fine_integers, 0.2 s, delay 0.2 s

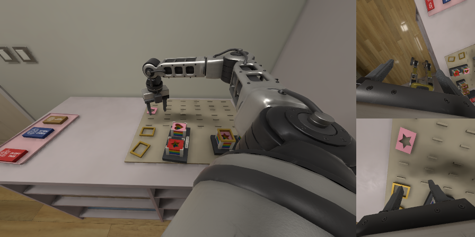R 483 -367 961, 8 -4 -100, -43 -90 0, 65. L 481 206 1340, 0 0 -100, 0 -100 0, 110. Base. Head -50 40. Camera 95 -65 1313, 49 -59 -64, -77 -64 0
48287,-36656,96116,30437,-6883,1307,6457,48091,20633,133985,31413,16,25,11000,0,0,0,-8715,6998

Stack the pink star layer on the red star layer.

56980,-40399,93462,27711,-13184,1957,6457,48087,20638,133981,31410,16,13,11000,1,3,1,-8707,6992
